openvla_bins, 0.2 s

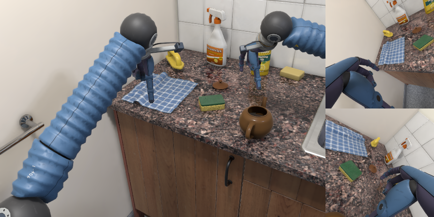R 306 -111 1072, 7 82 56, -20 -54 82, 85, tips 15 -27 139, 15 111 142, 6 35 86, -9 31 76. L -46 -62 921, 7 82 56, 20 54 -82, 85, tips 15 27 139, 15 -111 142, 6 -34 81, -9 -31 71. Camera 702, -7 -82 -57

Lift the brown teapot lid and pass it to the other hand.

128 128 129 128 128 128 182 128 130 128 128 126 128 128 128 125 128 128 124 128 127 129 128 129 127 183 128 127 128 128 129 128 128 128 128 128 128 128
